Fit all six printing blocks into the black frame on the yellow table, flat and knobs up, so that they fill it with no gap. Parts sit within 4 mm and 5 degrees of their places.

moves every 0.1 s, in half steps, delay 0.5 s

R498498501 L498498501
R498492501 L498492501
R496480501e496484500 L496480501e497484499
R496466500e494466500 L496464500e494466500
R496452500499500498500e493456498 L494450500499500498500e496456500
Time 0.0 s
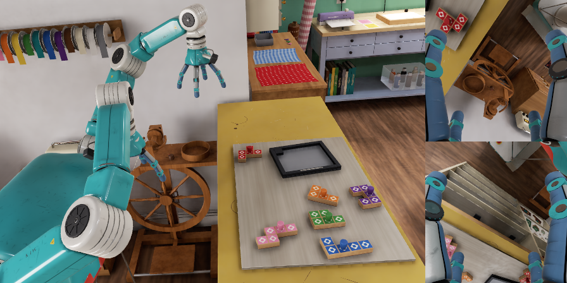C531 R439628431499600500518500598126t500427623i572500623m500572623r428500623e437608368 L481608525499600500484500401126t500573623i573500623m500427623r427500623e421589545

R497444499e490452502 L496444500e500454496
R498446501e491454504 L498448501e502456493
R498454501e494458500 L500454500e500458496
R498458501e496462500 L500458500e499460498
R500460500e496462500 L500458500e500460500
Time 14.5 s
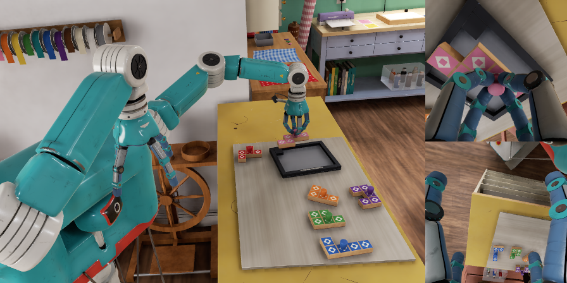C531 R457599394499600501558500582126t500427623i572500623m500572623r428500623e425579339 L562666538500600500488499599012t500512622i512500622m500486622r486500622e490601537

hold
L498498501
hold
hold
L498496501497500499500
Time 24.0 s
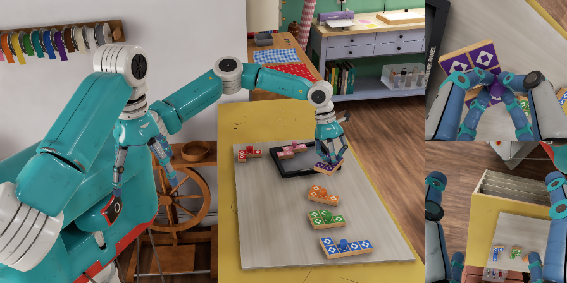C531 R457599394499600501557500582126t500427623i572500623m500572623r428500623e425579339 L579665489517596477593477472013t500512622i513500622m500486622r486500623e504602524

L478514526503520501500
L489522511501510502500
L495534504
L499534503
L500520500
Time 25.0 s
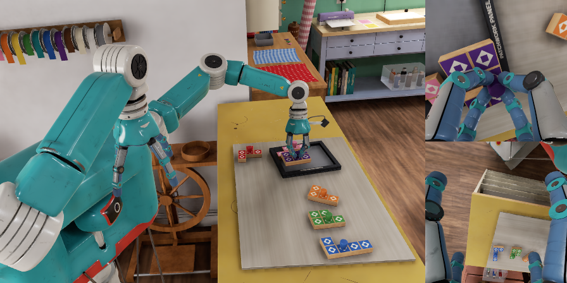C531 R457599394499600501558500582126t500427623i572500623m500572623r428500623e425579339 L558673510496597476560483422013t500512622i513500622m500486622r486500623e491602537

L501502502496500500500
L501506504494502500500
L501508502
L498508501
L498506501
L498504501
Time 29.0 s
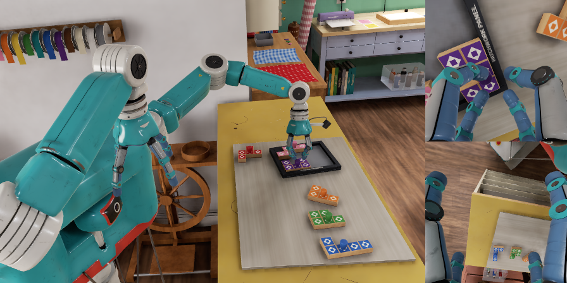C531 R456599394499600501558500582126t500427623i572500623m500572623r428500623e425579339 L559670505497597475550480416029t500521623i521500623m500478623r478500623e493602536

L525502409516570492500
L518506425513558495500
L512508446509542496500
L508506469506526498500
L504504488504512499500
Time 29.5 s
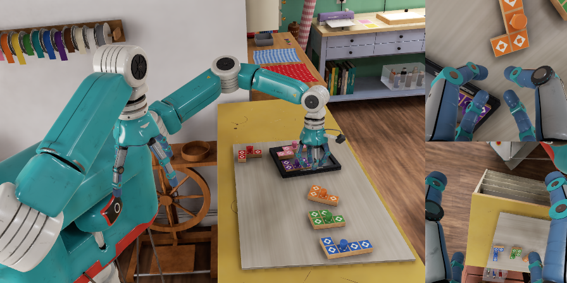C531 R457599394499600501558500582126t500427623i572500623m500572623r428500623e425579340 L565667483498599490494490401030t500521623i522500623m500478623r478500623e502601525

L499500496
hold
hold
hold
L499518503497502499500
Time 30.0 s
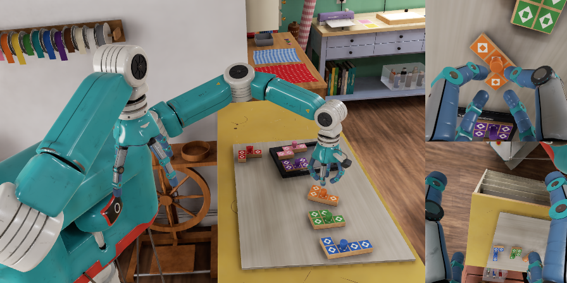C531 R457599394499600501558500582126t500427623i572500623m500572623r428500623e425579340 L569669468499600501454500411030t500521623i522500623m500478623r478500623e512603510

L499538503
L499546503
L499538498t500496500i496500500m500503500r505500500
L498524501m500504500
L498512501t500496500i495500500r506500499
L498504501t500496500i495500500m500504500r506500499
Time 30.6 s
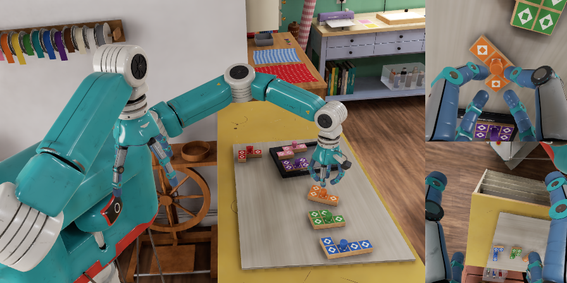C531 R457599394499600501558500582126t500427623i572500623m500572623r428500623e425579340 L569671468500600500453500412030t500521623i522500623m500478623r478500623e512604510

Lt500496500i495500500m500504500r505500500
Lt500496500i495500500m500504500r504500500
Lt500499500i499500500m500504500r499500500
Lt500501500m500504500
Lt500496498i494500497m500504498r506500497
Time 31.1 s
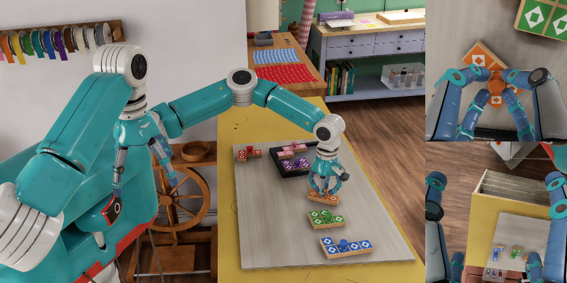C531 R457599394499600501558500582126t500427623i572500623m500572623r428500623e425579340 L569680468500600500453500412022t500517623i517500623m500481623r483500623e513607509

L498496501t500490495i486500493m500511494r514500493
L498486501t500487494i482500490m500515491r518500491
L498472501
L500450500e493478503
L500436504t500489494i482500490m500515491r517500491e493474503
L502434516500494500500m500516491e490476508
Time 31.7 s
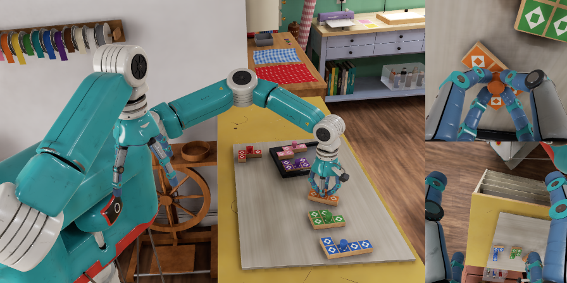C531 R457599394499600501558500582126t500427623i572500623m500572623r428500623e425579340 L569680468500600500453500412016t500515623i515500623m500486623r485500623e513607510

L505448530500488500500t500488493i481500490r518500490
L512466553500480500500
L518482575500472500500i481500489m500517490
L521492595500464500500t500487493i480500489r519500489
L524496607498458501500i480500488
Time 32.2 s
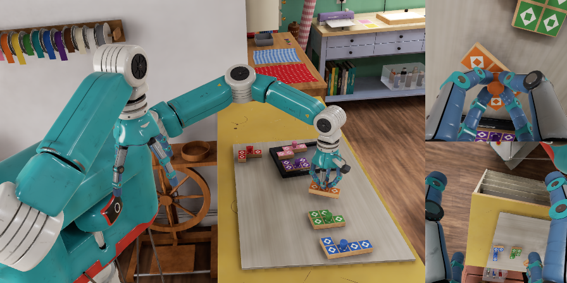C531 R457599394499600501558500582126t500427623i572500623m500572623r428500623e425579340 L569672468500600500453500412013t500513623i514500623m500486622r487500623e512603510

L525496610499456503500m500518490r520500489
L526498608501458502500i479501488m500518489r520500488
L522502592500464500500
L516506571500472500500t500486492i478501487m500519488r521500487
L509510546500482500500
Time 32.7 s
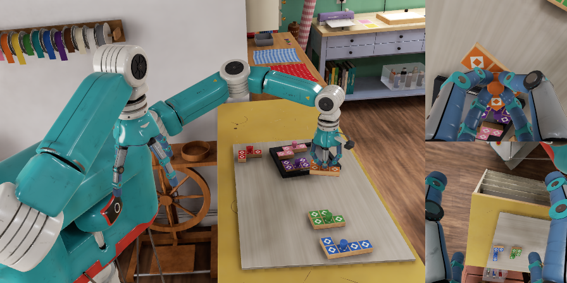C531 R457599394499600501558500582126t500427623i572500623m500572623r428500623e425579340 L573664484500600500473500404013t500513623i513500623m500486622r487500623e509602516

L504516522500492500500m501520488r522500487
L501528508t500485491i477501486
L501536502
L500528500
L498512501
